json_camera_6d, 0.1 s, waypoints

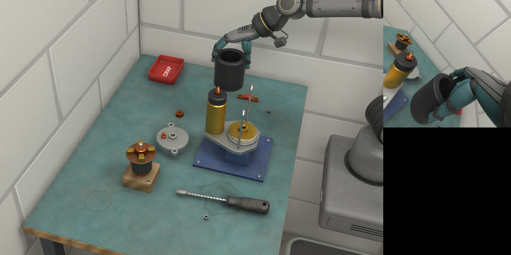R 103 -175 1247, -19 73 66, -97 -23 -2, 77, tips 12 -6 104, 19 84 104, 0 82 110. Base. Camera 901, 4 -75 -66
{"arm": {"position": [0.103, -0.175, 1.247], "rotation": [-0.139, 0.641, -0.755, -0.972, -0.234, -0.020], "gripper": 0.077, "thumb": [0.012, -0.006, 0.104], "index": [0.019, 0.084, 0.104], "middle": [0.000, 0.082, 0.110]}, "base": [0.000, 0.000, 0.000]}

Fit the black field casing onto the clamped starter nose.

{"arm": {"position": [0.112, -0.200, 1.190], "rotation": [-0.312, 0.610, -0.729, -0.929, -0.357, 0.099], "gripper": 0.061, "thumb": [0.011, 0.031, 0.105], "index": [0.018, 0.063, 0.106], "middle": [0.001, 0.057, 0.109]}, "base": [0.000, 0.000, 0.000]}
